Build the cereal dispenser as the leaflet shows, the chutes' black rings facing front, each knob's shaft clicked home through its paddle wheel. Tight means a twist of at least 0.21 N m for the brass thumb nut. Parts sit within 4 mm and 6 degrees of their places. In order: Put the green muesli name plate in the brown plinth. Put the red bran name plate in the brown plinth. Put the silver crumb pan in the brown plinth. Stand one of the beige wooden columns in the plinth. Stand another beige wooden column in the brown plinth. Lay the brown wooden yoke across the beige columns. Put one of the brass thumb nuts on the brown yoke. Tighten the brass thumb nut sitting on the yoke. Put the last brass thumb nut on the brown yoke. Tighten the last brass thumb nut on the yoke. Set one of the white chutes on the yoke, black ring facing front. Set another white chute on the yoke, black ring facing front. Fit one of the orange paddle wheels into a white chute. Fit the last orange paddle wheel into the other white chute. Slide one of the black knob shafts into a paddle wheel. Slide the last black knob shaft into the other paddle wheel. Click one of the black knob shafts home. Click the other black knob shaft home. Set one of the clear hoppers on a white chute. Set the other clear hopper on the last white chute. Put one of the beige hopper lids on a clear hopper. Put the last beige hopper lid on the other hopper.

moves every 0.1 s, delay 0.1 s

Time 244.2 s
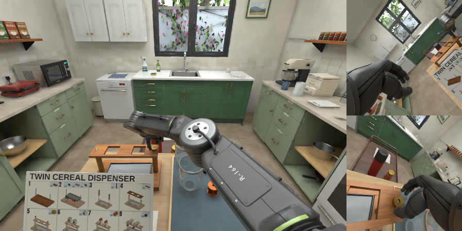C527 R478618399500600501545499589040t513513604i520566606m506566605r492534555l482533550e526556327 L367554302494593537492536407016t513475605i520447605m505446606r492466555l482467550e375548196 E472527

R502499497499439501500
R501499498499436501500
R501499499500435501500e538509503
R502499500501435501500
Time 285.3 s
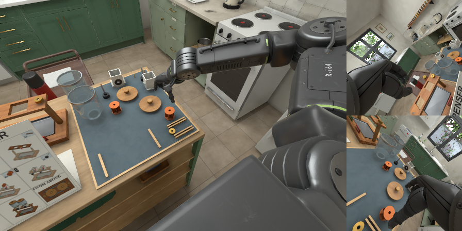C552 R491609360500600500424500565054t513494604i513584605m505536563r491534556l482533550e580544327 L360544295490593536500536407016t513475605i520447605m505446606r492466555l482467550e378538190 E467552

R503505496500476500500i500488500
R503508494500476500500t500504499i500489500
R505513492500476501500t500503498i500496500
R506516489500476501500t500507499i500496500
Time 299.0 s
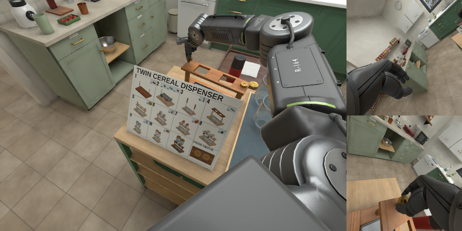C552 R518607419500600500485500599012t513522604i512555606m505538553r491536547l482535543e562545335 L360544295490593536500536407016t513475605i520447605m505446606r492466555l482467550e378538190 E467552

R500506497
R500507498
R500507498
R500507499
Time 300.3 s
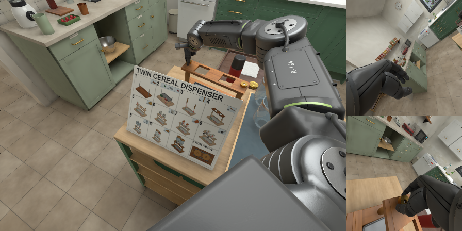C552 R517612419500600500494500600012t512522604i512555606m505538553r491536547l482535543e560546335 L360544295490593536500536407016t513475605i520447605m505446606r492466555l482467550e378538190 E467552

R502500499500536500500
R502500498500537500500i503483494
R502501498500537499500
R502500497500537499500t504515496
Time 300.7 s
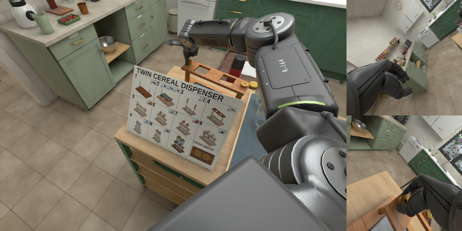C552 R518612419499600500533500595011t511523604i513556606m505538553r491536547l482535543e553546336 L360544295490593536500536407016t513475605i520447605m505446606r492466555l482467550e378538189 E467552

R501500497500536499500
R501500496500527500500
hold
Rt502512497
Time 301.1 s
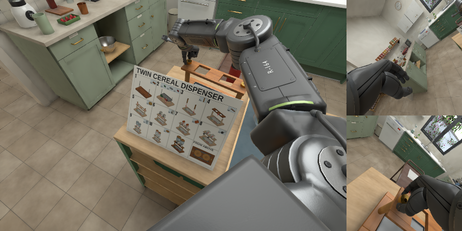C552 R518611419500600500560500580011t513524604i513557606m505538553r491536547l482535543e545548337 L361544295490593536500536407016t513475605i520447605m505446606r492466555l482467550e378538189 E467552

hold
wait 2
R500498497500500500500
hold
hold
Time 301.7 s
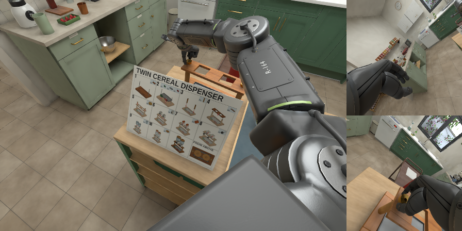C552 R518611419500600500561500579011t513524604i513557606m505538553r491536547l482535543e544548337 L361544295490593536500536407016t513475605i520447605m505446606r492466555l482467550e378538189 E467552

hold
R500498498
hold
hold
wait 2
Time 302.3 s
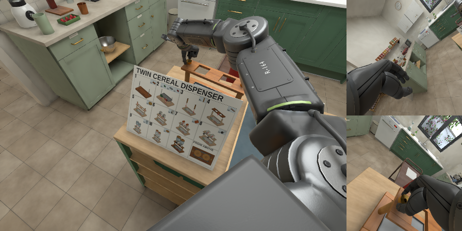C552 R518611419500600500562500579012t512523604i513558606m505538553r491536547l482535543e544548337 L360544295490593536500536407016t513475605i520447605m505446606r492466555l482467550e378538189 E467552

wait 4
Rt502507498i501489497
Rt500501500i500499500
Rt500499500i500501500
R501499498t500498500i500501500
Rt500498500i500501500
Rt500497500i500501500
Rt500494500i500505499m500499503r500499502l500499502
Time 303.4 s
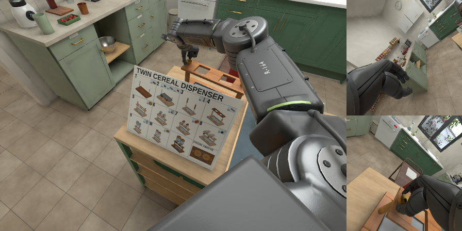C552 R518611419500600500562500579016t512520604i513560606m505538553r491536547l482535543e544548338 L360544295490593536500536407016t513475605i520447605m505446606r492466555l482467550e378538190 E467552

Rm500499506r500499505l500499505
Ri500503499m500499506r500500504l500500503
Ri499500500m500500505r500500502l500500501
Ri500499500m500500503r500500502l500500501
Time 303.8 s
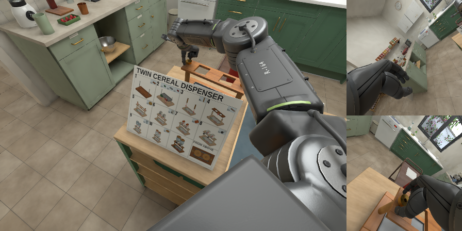C552 R518611419500600500562500579022t512516604i513564605m505536560r492535551l481534546e544548338 L360544295490593536500536407016t513475605i520447605m505446606r492466555l482467550e378538190 E467552

Rm500500502
hold
Rm500500501r500500502l500500501
hold
Rl501500501
Rr500499501l501499502
Rl501500501
Rl500500501
Rl500500501
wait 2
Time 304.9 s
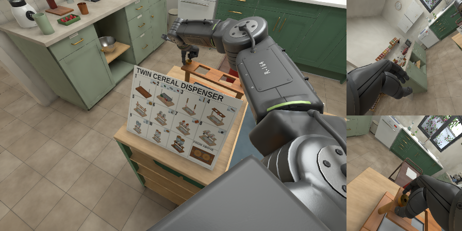C552 R518611419500600500562500579022t512515604i513564605m505536562r492534555l482533550e544548338 L360544295490593536500536407016t513475605i520447605m505446606r492466555l482467550e378538190 E467552

R502500492500501500500
R502501486
R504501484
R505501485
R505500486
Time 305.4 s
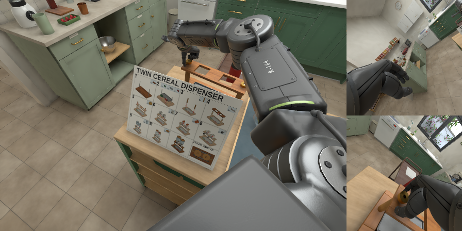C552 R518612416500600500562500578024t512515604i513568605m505536562r492534555l482533550e548546337 L360544295490593536500536407016t513475605i520447605m505446606r492466555l482467550e378538189 E467552

R503500486i500494500
R500499486i500492500
R497499487i500491500
R494499489
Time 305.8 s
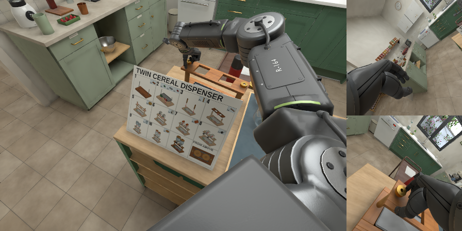C552 R519612412500600500562500578024t512515604i512568605m505536562r492534555l482533550e551545337 L360544295490593536500536407016t513475605i520447605m505446606r492466555l482467550e378538190 E467552

R492499491i501491499
R489499493
R487499495i502492499
R486500498i502493500
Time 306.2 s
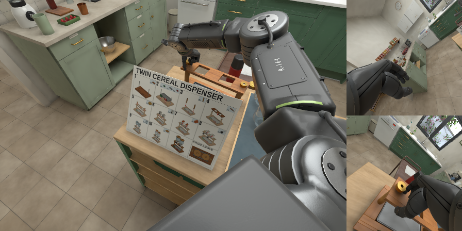C552 R517612410500600500563500578021t512515604i512562605m505536562r492534555l482533550e551545337 L360544295490593536500536407016t513475605i520447605m505446606r492466555l482467550e377538190 E467552

R487500502i502496500
R489500506i501499500
R491501508i501502500
R495501509i501505501
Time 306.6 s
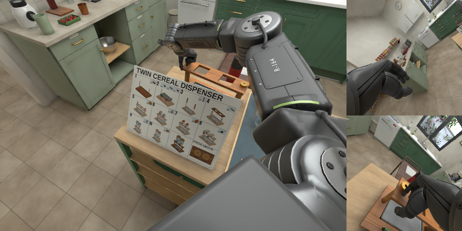C552 R514612411500600500563500578018t512515604i513556604m505536562r492534555l482533550e548546338 L360544296490593536500536407016t513475605i520447605m505446606r492466555l482467550e378538190 E467552

R498501510500499500500i501507501
R501502511i500508501
R504502511i500509501
R508502510i499511501
